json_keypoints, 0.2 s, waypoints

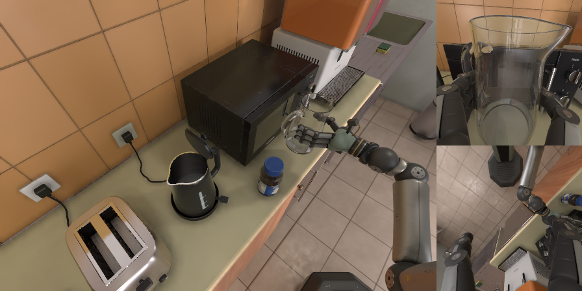R 410 26 1419, 0 0 -100, 0 100 0, 126, tips 0 -75 145, 23 74 147, 0 74 147, -23 74 147. L 572 333 1120, 69 72 -4, 72 -69 -3, 99, tips 0 56 146, 23 -58 147, 0 -60 147, -23 -62 148. Camera 30 636 1675, 63 2 -78, 1 -100 -2
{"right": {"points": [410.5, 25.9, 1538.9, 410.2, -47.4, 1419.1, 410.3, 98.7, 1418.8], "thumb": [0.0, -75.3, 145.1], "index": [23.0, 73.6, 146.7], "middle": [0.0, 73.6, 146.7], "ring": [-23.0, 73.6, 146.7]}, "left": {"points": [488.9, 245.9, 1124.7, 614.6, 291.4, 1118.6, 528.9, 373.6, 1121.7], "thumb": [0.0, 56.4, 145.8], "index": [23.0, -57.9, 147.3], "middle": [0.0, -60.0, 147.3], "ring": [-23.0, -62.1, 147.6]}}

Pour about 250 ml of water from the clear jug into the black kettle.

{"right": {"points": [410.2, 25.7, 1538.8, 410.0, -47.5, 1418.9, 410.1, 98.6, 1418.7]}, "left": {"points": [481.1, 256.9, 1169.2, 596.5, 318.0, 1164.2, 515.7, 383.0, 1168.1], "thumb": [0.0, 24.0, 143.8], "index": [23.0, -40.1, 148.1], "middle": [0.0, -42.4, 149.0], "ring": [-23.0, -44.5, 149.5]}}
